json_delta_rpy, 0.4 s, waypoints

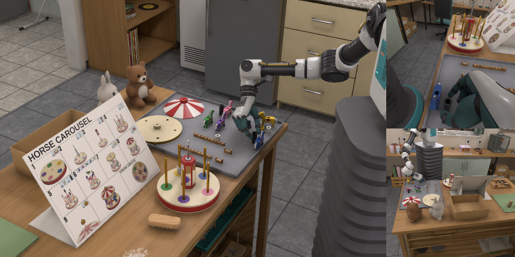R 338 -382 845, -37 34 -87, 68 73 0, 17, tips 15 24 124, 16 69 125, 6 44 74, -10 40 66, -21 40 59. Base. Camera 542 1182 1860, 1 -84 -54, -100 -1 0

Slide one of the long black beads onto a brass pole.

{"arm": {"position": {"x": 0.1, "y": 0.0, "z": 0.1}, "grip": 0.11, "thumb": {"thumb_x": 0.0, "thumb_y": 4.0, "thumb_z": 0.0}, "index": {"index_x": 0.1, "index_y": -5.6, "index_z": 0.1}, "middle": {"middle_x": -0.2, "middle_y": -0.7, "middle_z": -0.6}, "ring": {"ring_x": 0.0, "ring_y": -0.1, "ring_z": -0.1}, "little": {"little_x": -0.6, "little_y": 0.0, "little_z": -0.6}}, "base": {"forward": -0.1, "left": 0.0, "turn_left": 0.0}}
